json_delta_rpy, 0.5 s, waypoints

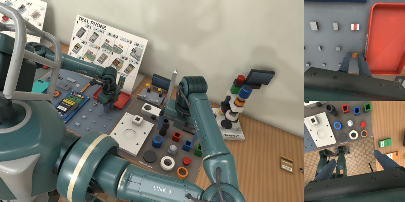R 309 -368 1052, 0 0 -100, 0 -100 0, 110. L 485 -5 801, -1 0 -100, 98 -21 -1, 23. Base. Camera -194 -404 1675, 68 19 -71, 40 -91 14

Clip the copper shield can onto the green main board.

{"right": {"position": {"x": -0.2, "y": -0.1, "z": 0.1}}, "left": {"position": {"x": 0.1, "y": -0.2, "z": -6.7}, "rotation": {"roll": 0.0, "pitch": -0.1, "yaw": 0.0}}, "base": {"forward": -0.1, "left": 0.1, "turn_left": 0.0}}
